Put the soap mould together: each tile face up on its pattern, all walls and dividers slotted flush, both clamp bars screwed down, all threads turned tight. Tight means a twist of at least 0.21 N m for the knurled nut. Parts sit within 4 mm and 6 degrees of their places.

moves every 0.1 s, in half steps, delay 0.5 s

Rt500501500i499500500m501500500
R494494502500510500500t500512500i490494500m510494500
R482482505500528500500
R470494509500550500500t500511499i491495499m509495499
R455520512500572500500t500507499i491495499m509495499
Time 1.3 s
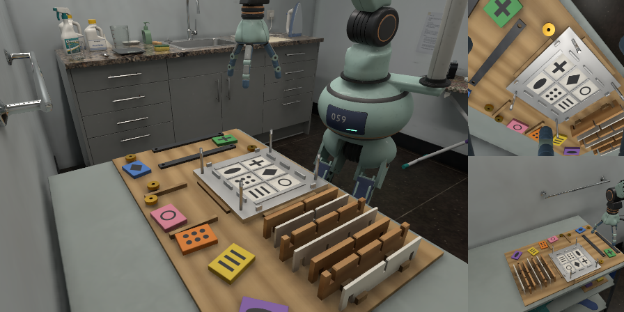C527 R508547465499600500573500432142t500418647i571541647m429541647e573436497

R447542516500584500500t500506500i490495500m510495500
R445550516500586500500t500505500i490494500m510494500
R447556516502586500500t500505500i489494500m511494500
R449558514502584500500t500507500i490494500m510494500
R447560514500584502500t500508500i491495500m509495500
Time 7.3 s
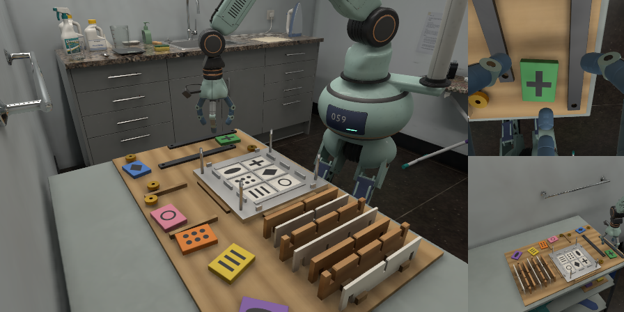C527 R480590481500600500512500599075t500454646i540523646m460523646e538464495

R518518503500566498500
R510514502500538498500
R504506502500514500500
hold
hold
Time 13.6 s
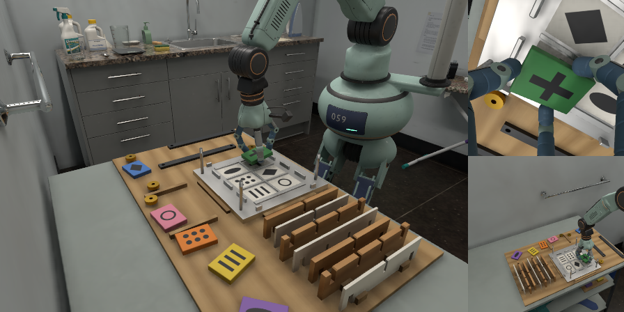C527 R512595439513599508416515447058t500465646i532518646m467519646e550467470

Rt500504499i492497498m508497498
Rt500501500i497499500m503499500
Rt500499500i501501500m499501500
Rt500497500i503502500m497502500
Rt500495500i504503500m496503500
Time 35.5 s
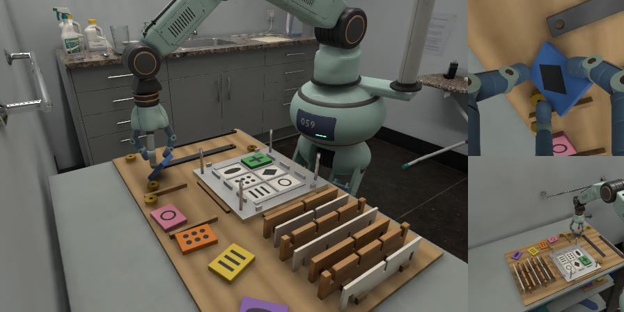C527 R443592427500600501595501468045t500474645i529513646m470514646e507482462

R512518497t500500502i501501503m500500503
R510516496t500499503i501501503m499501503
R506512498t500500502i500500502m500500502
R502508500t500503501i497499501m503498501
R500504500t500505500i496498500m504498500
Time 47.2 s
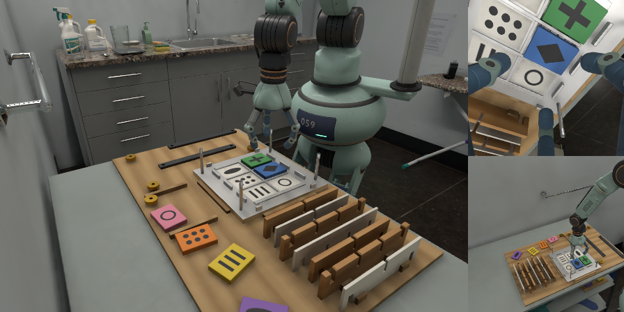C527 R518577423499600501584500554076t500454646i540523647m460523647e546444463

B501504500
B502509500
R500500498 B504514500
B505519500
B506522500
B506526500
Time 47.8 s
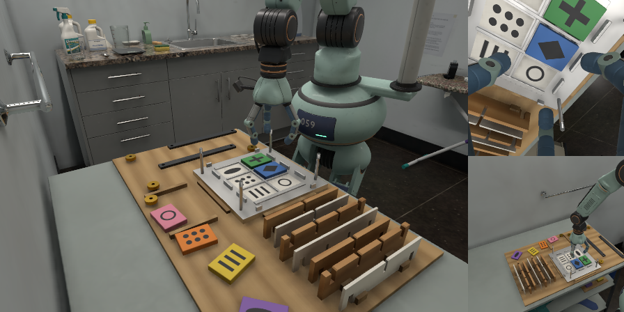C527 R518575423500600500584500554076t500454646i540523647m460523647e548442465

B507529500
B508532500
B509534500
B510536500
B510536500
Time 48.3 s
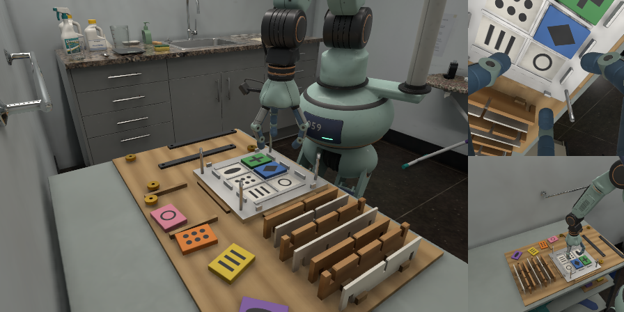C527 R522575416500600500584500554076t500454646i540523647m460523647e552442458

B509537500
B509536500
B509536500
B509534500
B508532500
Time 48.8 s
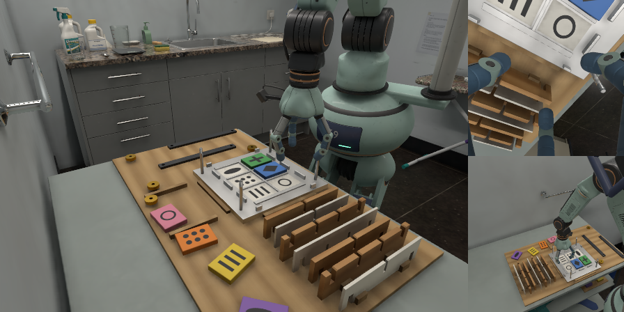C527 R532575401500600500584500554076t500454646i540523647m460523647e562442442

B508529500
B507527500
B506524500
B505520500
B504515500
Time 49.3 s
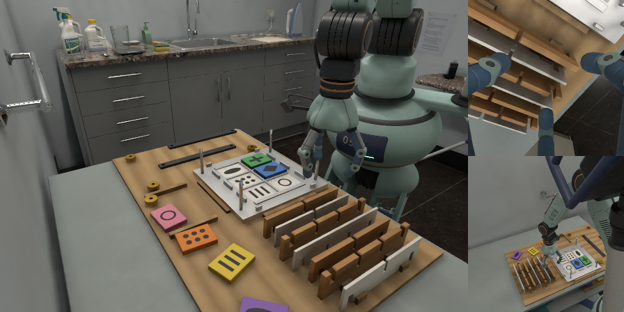C527 R543575383500600500584500554076t500454646i540523647m460523647e573442425

B503511500
B501506500
hold
hold
hold
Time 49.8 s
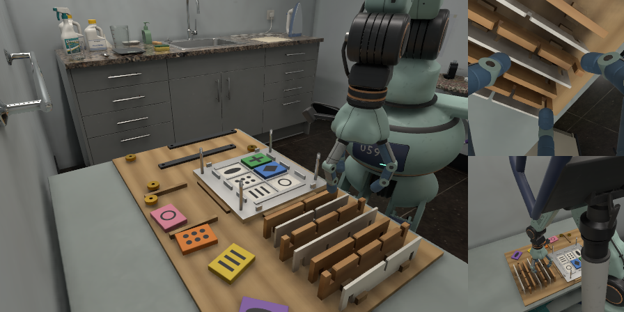C527 R551575371500600500584500554076t500454646i540523647m460523647e581442413

hold
hold
hold
hold
R492480498500512500500
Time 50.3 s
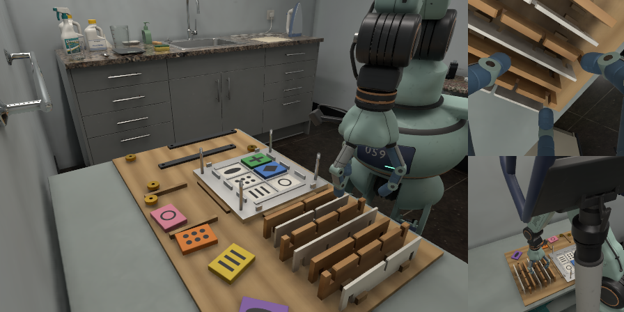C527 R553575368500600500584500554076t500454646i540523647m460523647e582442410

R480462493500528500500
R462470488500554500500
R447488482500576500500
R439500479500584500500
R439508479500586500500
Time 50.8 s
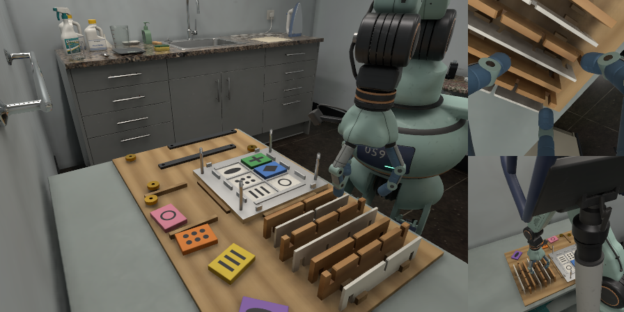C527 R552575368500600500584500554076t500454646i540523647m460523647e582442410

R441514481500586500500
R441518479500586502500
R439520479500586502500
R439524479500586500500
R439526479500586500500
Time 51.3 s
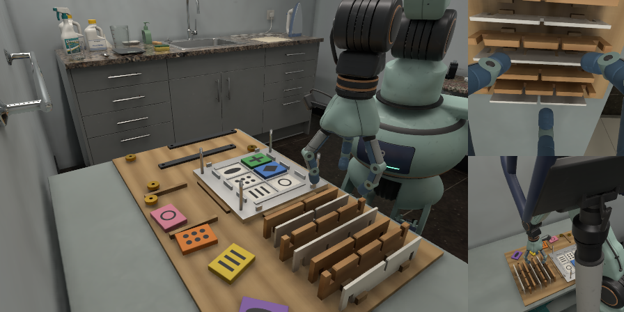C527 R541569365500600500600500502076t500454646i540523647m460523647e579443411

R439526479500586502500
R439528481500584502500
R439532481500586500500
R439534479500586502500
R439538479500586502500
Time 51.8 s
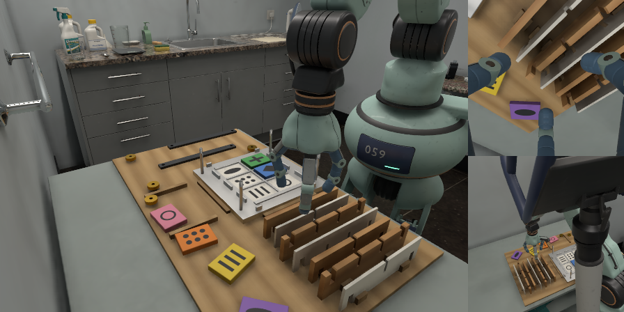C527 R525574359501600500569500428076t500454646i540523647m460523647e569453405

R439542479500584502500
R445542481500576502500
R459540486500558500500
R472536491500538500500
R488522495500520502500
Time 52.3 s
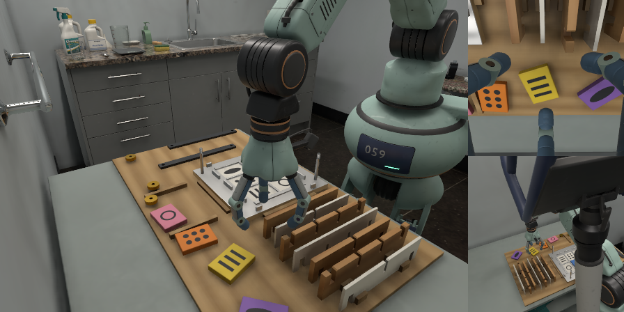C527 R508582354501600500495500400076t500454646i540523647m460523647e558466400

hold
hold
hold
R502520498498498500500
R504538498
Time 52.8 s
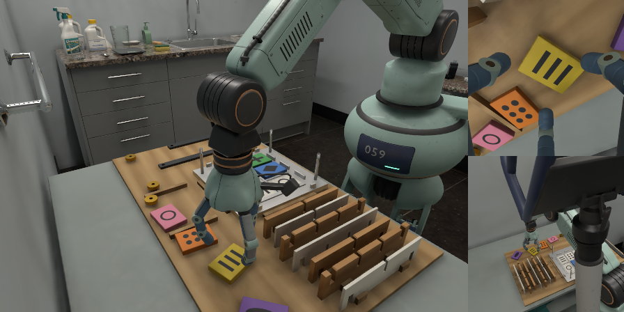C527 R495593350501600500439501421076t500454646i540523647m460523647e550482396

R504536500
R502524500
R500514500
R500508500
R500504500
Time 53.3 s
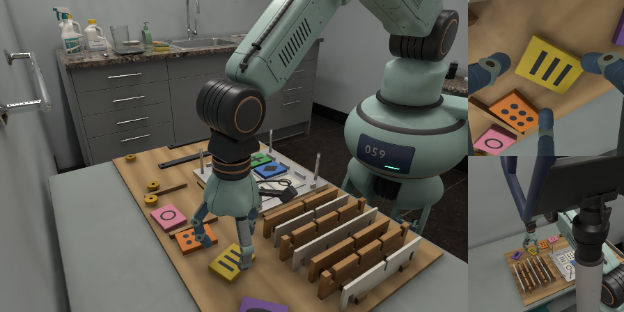C527 R495596349500600500436500423076t500454646i540523647m460523647e549483395

hold
hold
hold
Rt500505500i496497500m504497500
hold
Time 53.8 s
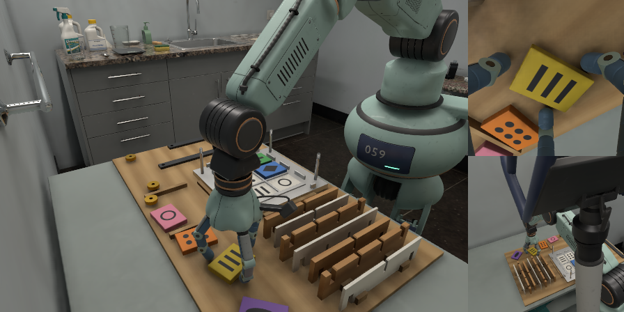C527 R495602349500600499437500423076t500454646i540523647m460523647e548487394

Rt500505500i495497500m504498500
Rt500505500i495498500m505498500
Rt500505500i495498500m505498500
Rt500505500i495497500m504497500
Rt500505500i499499500m500499500
Rt500501500i498499499m502499500
Rt500504499i493496498m507497498
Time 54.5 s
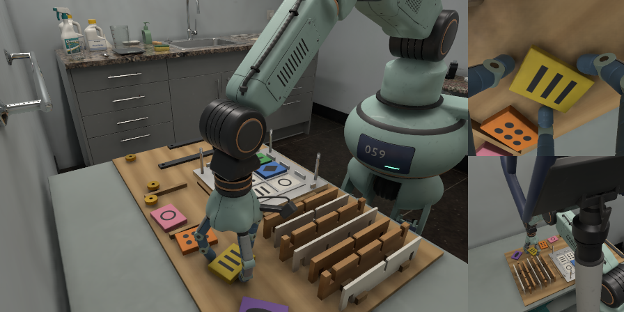C527 R495602349500600499437500423068t500458646i536521647m463521647e548487394

Rt500506498i488494497m512494497
R500490500t500507498
R502474502i489495497
R505458514500502500500
R509448530500504500500
